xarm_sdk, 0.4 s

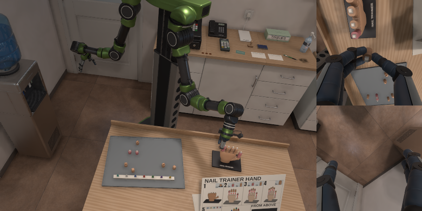R 248 -611 864, 0 0 -100, 100 0 0, 126, tips 0 -75 146, 12 74 147, -12 74 147. L 190 714 1061, -2 -2 -100, 88 48 -3, 8, tips 0 12 144, 12 -13 146, -12 -14 146. Base. Camera 1062 1015 2182, -52 -48 -71, -72 69 6
right.set_servo_cartesian([248.1, -610.5, 864.1, -179.9, -0.1, 90.0])
right.set_gripper_position(850)
right.move_thumb(0.0, -74.8, 145.6)
right.move_index(11.5, 73.6, 146.7)
right.move_middle(-11.5, 73.6, 146.7)
left.set_servo_cartesian([190.0, 713.7, 1061.1, -178.3, 0.6, 118.6])
left.set_gripper_position(57)
left.move_thumb(0.0, 11.8, 143.8)
left.move_index(11.5, -13.2, 145.6)
left.move_middle(-11.5, -14.2, 145.7)
base.move(0.0, 0.0, 0.0)

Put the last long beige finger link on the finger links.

right.set_servo_cartesian([248.2, -610.5, 864.1, -179.9, 0.0, 90.0])
left.set_servo_cartesian([123.1, 757.9, 1060.6, -177.8, -0.2, 126.2])
left.set_gripper_position(4)
left.move_thumb(0.0, -2.2, 137.7)
left.move_index(11.5, -1.5, 141.0)
left.move_middle(-11.5, -2.1, 141.0)
base.move(0.0, -0.1, 0.0)
